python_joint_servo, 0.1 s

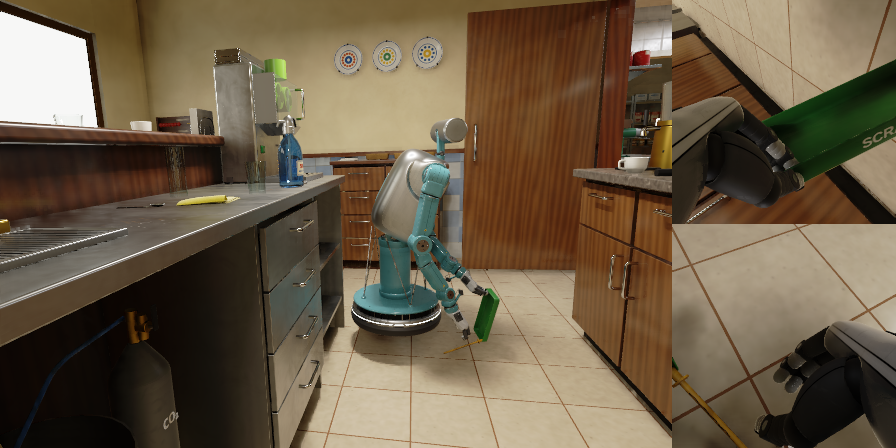R joints 9 4 -14 52 -26 -12 109, 317 -179 157, 11 58 -81, 47 -74 -47, 36, tips 15 22 124, 21 72 125, 4 72 125. L joints 20 -5 -53 61 -87 -28 8, 446 -51 310, 85 25 -47, -14 95 26, 0, tips 16 -40 124, 20 -52 125, 5 -52 124. Torso joints 10. Base. Camera 22 -2012 1026, -16 97 -18, 99 16 -4
right.servo_j([0.151, 0.071, -0.246, 0.908, -0.447, -0.213, 1.908])
right.gripper.move(0.036)
right.move_thumb(0.015, 0.022, 0.124)
right.move_index(0.021, 0.072, 0.125)
right.move_middle(0.004, 0.072, 0.125)
left.servo_j([0.341, -0.079, -0.932, 1.071, -1.512, -0.483, 0.134])
left.gripper.move(0.000)
left.move_thumb(0.016, -0.040, 0.124)
left.move_index(0.020, -0.052, 0.125)
left.move_middle(0.005, -0.052, 0.124)
torso.move(0.010)
base.move(0.000, 0.000, 0.000)

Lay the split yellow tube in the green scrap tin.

right.servo_j([0.150, 0.071, -0.246, 0.909, -0.447, -0.214, 1.908])
right.move_thumb(0.015, 0.021, 0.124)
right.move_middle(0.004, 0.073, 0.125)
left.servo_j([0.349, -0.065, -0.966, 1.100, -1.437, -0.497, 0.067])
left.move_thumb(0.017, -0.070, 0.108)
left.move_index(0.019, -0.033, 0.115)
left.move_middle(0.005, -0.039, 0.117)
